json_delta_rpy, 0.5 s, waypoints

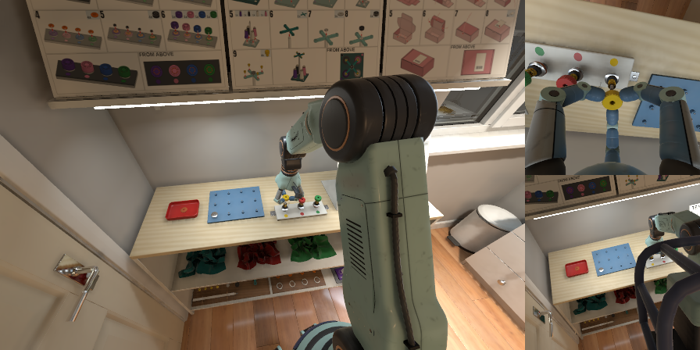R 458 -120 89, 1 0 -100, 62 78 1, 24, tips 0 -20 132, 17 10 132, -17 10 132. Base. Head -25 42. Camera 48 175 666, 67 -31 -67, -42 -91 0

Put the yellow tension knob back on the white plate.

{"arm": {"position": {"x": -0.4, "y": 0.2, "z": -9.8}, "rotation": {"roll": -0.2, "pitch": 0.1, "yaw": 0.0}, "grip": 0.06, "thumb": {"thumb_x": 0.0, "thumb_y": 1.2, "thumb_z": -0.5}, "index": {"index_x": -4.0, "index_y": -2.0, "index_z": -2.0}, "middle": {"middle_x": 3.0, "middle_y": -1.4, "middle_z": -2.1}}, "base": {"forward": 0.0, "left": -0.1, "turn_left": 0.0}}
